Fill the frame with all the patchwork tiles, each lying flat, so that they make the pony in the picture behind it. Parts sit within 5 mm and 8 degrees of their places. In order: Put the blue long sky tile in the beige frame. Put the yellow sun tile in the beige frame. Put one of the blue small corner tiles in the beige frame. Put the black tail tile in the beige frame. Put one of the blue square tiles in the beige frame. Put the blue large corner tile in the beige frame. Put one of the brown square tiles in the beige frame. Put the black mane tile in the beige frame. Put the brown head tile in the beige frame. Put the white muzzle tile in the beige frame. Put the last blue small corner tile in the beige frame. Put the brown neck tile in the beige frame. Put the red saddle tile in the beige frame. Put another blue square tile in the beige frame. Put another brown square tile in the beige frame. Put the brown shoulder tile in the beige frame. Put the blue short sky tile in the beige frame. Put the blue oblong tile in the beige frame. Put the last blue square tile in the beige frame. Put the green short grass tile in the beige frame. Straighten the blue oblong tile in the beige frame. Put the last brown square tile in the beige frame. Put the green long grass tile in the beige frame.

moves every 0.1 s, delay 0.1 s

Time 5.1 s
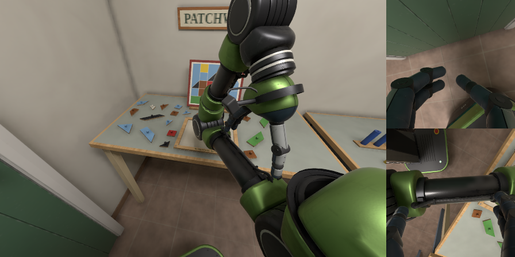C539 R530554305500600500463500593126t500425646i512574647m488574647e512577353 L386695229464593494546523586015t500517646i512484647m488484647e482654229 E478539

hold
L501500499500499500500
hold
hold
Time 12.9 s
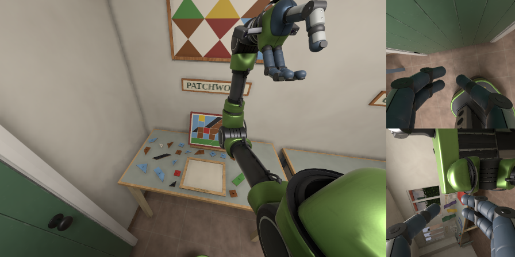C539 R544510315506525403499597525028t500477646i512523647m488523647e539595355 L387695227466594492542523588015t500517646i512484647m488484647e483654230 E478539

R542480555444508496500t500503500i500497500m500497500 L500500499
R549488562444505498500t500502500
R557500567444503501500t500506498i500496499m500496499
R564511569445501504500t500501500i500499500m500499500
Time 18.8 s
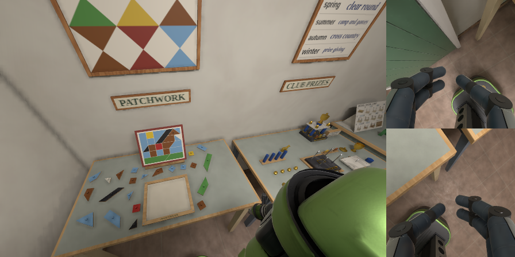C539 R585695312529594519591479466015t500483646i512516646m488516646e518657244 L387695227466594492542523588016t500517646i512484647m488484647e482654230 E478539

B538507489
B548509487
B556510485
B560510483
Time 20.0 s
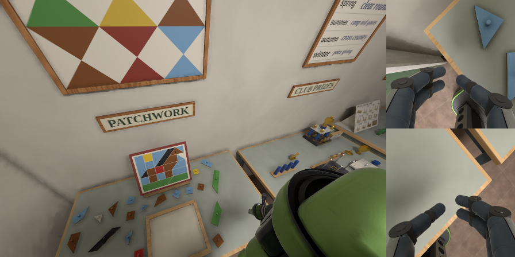C539 R586695311529594518591478466015t500483646i512516646m488516646e519657243 L388695227466594492542523588016t500517646i512484647m488484647e484654229 E478539

hold
hold
hold
R499500502
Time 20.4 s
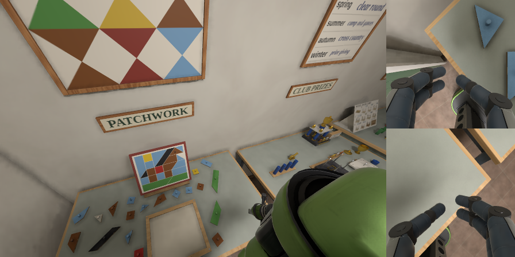C538 R585695313529594519591479465015t500483646i512516646m488516646e518657246 L387695228466594493542522588016t500517646i512484647m488484647e482654232 E478539

hold
hold
hold
E501501
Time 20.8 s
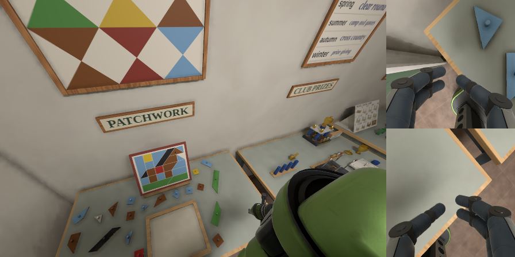C539 R585695312529594519591479466015t500483646i512516646m488516646e519657245 L387695228466594492542523588016t500517646i512484647m488484647e483654230 E478539

E510515
E528542
E550574
E565597
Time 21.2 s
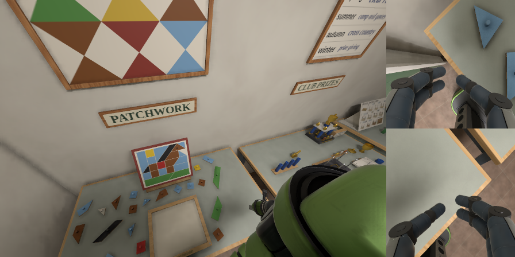C542 R588694310530594518590479462015t500483646i512516646m488516646e519656245 L387694232465594494545522586016t500517646i512484647m488484647e482653232 E480542

E567599
E553579
hold
hold
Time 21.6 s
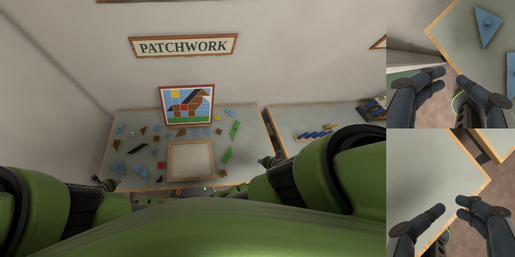C564 R605688289533594510577479440015t500483646i512516646m488516646e521651244 L391688266465594503566522572016t500517646i512484647m488484647e483647240 E495564

hold
hold
hold
hold
hold
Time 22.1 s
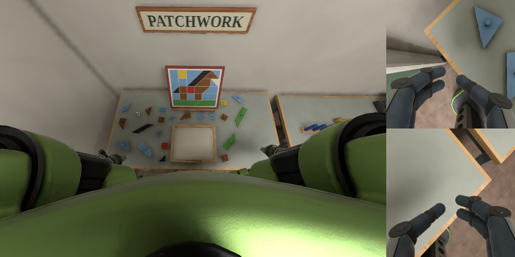C568 R607687285534594508574479437015t500483646i512516646m488516646e521650244 L392687272465594505569523568016t500517646i512484647m488484647e483646242 E498569

R500500502499500501500 L500500500
R499500507498500502500 L500500501500502500500
R497501519495501506500 L500502503499505499500
R494502532492503509500 L499504505499510499500
R489505551489506510500 L497507509499516500500
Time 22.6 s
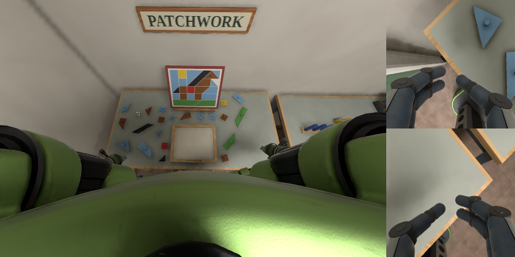C568 R607687287531595506575479437015t500483646i512516646m488516646e524651243 L392688273465594505571522567016t500517646i512484647m488484647e482647242 E498569

R483507566487508509500 L496511513500523502500
R476509578488511507500 L493515519501531506500
R470511584490513505500 L491519523501538510500
R465512585492515503500 L488521527501544513500
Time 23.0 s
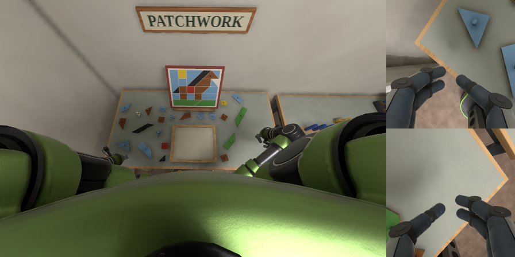C568 R602690306521597489571477434015t500483646i512516646m488516646e542655244 L391691277466593513584525548016t500517646i512484647m488484647e478648241 E498569

R462512584493516503500 L487521528501547514500
R461512583495517504500 L488519528499549514500
R461512583496517505500 L491517527496550514500
R462513582496518505500 L496515525493550513500
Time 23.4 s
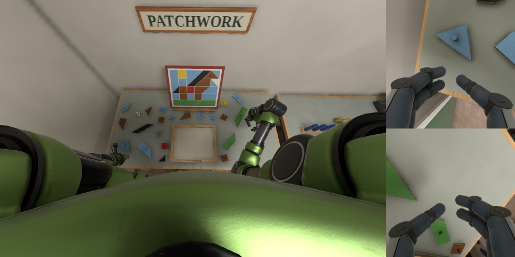C568 R590694334515596476559472424015t500483646i512516646m488516646e555656259 L387698286463587532592538501016t500517646i512484647m488484647e471651239 E498569

R462512582496518506500 L500513522491549513500
R462512581497518506500 L505511519489549512500
R462512579499518507500 L509509517488549511500
R464512572501518506500 L513508515487549510500
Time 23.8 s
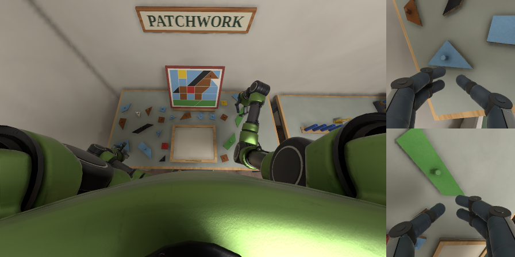C568 R576698362503595468544470416015t500483646i512516646m488516646e560651282 L386703295472586543570549448016t500517646i512484647m488484647e464652237 E498569

R467511563503517506500 L516506515486549509500
R473509548505514505500 L519505513485549508500
R481508533507510504500 L523504511484548507500
R490506519506506502500 L528503508485548506500
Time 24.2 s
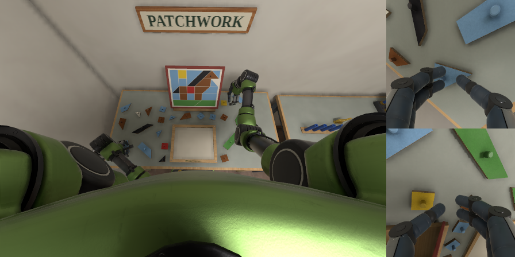C568 R564702384491595469529473408015t500483646i512516646m488516646e560643300 L392705300487591541523542412016t500517646i512484647m488484647e458653234 E498569

R496504508504503501500 L533502505485547505500
R499501503 L537500501486546503500
L538499498486543502500
L537496496488539501500
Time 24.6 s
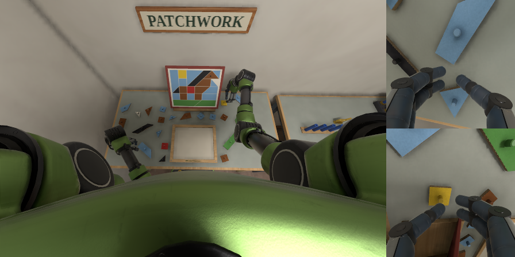C568 R561704390487596474525478406015t500483646i512516646m488516646e560642302 L403706302501596527469525408016t500517646i512484647m488484647e454653231 E498569

L533495495489534500500
L527494495492528500500
L521495495494522499500
L515496495497515499500
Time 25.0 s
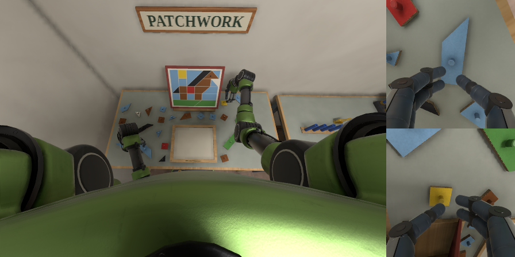C568 R561704390487596475525478406015t500483646i512516646m488516646e560642302 L413705301507599513436514424016t500517646i512484647m488484647e450653226 E498569

L510498496499510499500
hold
L502500499501503500500
hold
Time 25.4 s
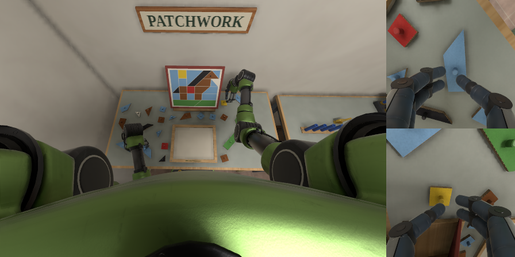C568 R561704390487596475525478406015t500483646i512516646m488516646e560642302 L418704299509599507424512436016t500517646i512484647m488484647e449652223 E498569

hold
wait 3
R500498498 L500499498
hold
hold
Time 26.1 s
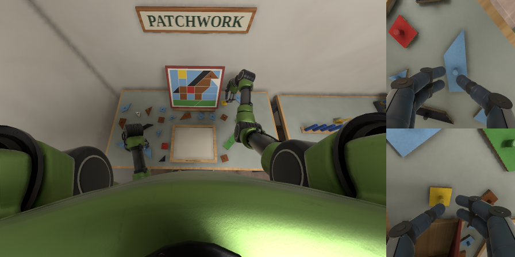C568 R561704390487596475525478406015t500483646i512516646m488516646e560642302 L419704299510599508423512438016t500517646i512484647m488484647e449652223 E498569

hold
hold
L498501499
L497502500
L495503500
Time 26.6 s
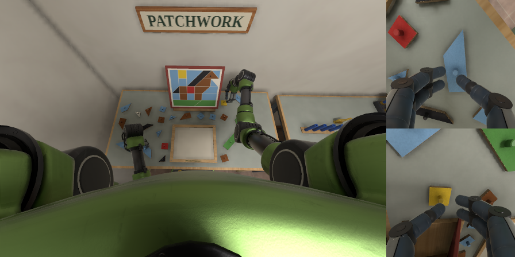C568 R561704389487596475525478406015t500483646i512516646m488516646e560642301 L418704299510599508423512438016t500517646i512484647m488484647e449652222 E498569

L494505500
L493510500
L493514500
L495518500
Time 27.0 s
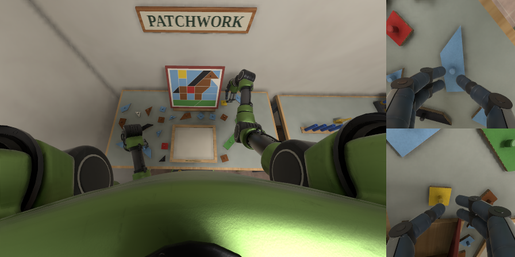C568 R561704389487596475525478406015t500483646i512516646m488516646e560642301 L416707299510599508423512438016t500517646i512484647m488484647e450652223 E498569

L497520500t500495500i500504500m500504500
L499518499i500505500m500505500
L500514499t500494500i500505500m500505500
Lt500494500i500502500m500505500
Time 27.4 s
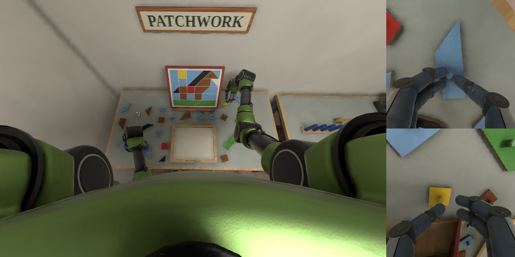C568 R562704389487596475525478406015t500483646i512516646m488516646e560642301 L415713300510599508423512438008t500513646i512488647m488488647e450652224 E498569

L500503499t500499500i500499500m500505500
Lm500505500
Lt500498499i500502499m500501499
Lt500495498i500505498m500502498
Lt500494498
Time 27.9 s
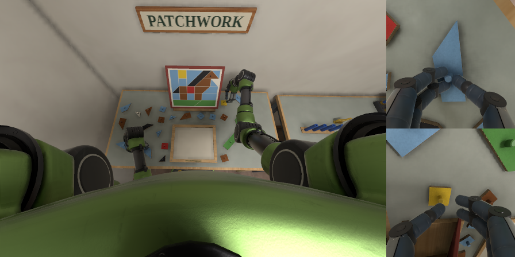C568 R561704389487596475525478406015t500483646i512516646m488516646e560642302 L415714300509599508423512438002t500509645i512488647m488493646e450652224 E498569

hold
Lt500497499i500504499
L500494499m500500501
L500484499i500505499
L505474502500502500500
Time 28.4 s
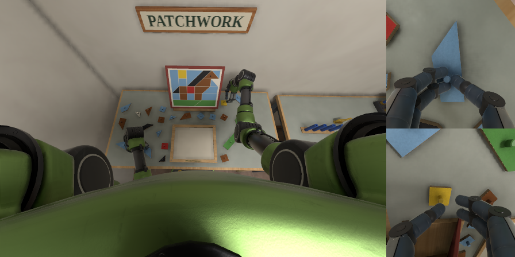C568 R561704389487596475525478406015t500483646i512516646m488516646e560642301 L416714299510599508423512438000t500508645i512488647m488494645e450652224 E498569

L514466506500507500500
L531469514500515500500
L549479523500524500500
L564490529500532500500m500501499
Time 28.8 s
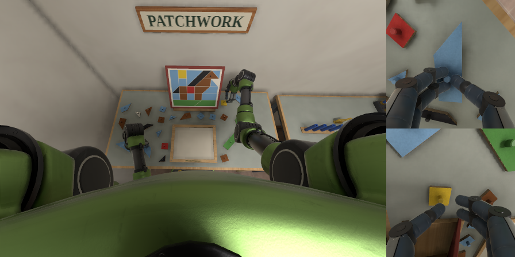C568 R562704389487596475525478406015t500483646i512516646m488516646e560642302 L420705301510599507419512443000t500508645i512488647m488494646e448652224 E498569

L573497533500536499500i500505498
L577499534500538499500t500496499m500502499
L578500534500539499500i500506498
L575502533500537499500
